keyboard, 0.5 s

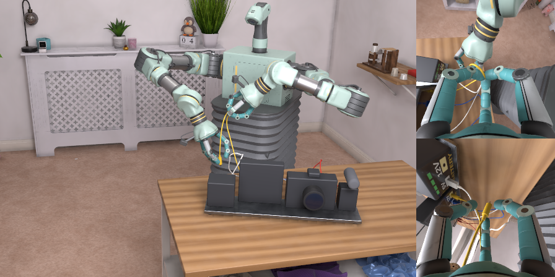R 54 744 1703, 47 86 -21, 26 9 96, 36, tips 0 -26 147, 23 13 147, -23 13 146. L 89 580 1732, -69 71 16, -38 -54 75, 0, tips 0 6 133, 5 -5 132, -7 -4 135. Base. Camera 854, 1 36 93, 100 -2 0

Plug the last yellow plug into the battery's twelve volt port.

R> d2 s1 l1 x10 thumb 0 5 0 index -4 -2 0 middle 4 -2 0 L> z15
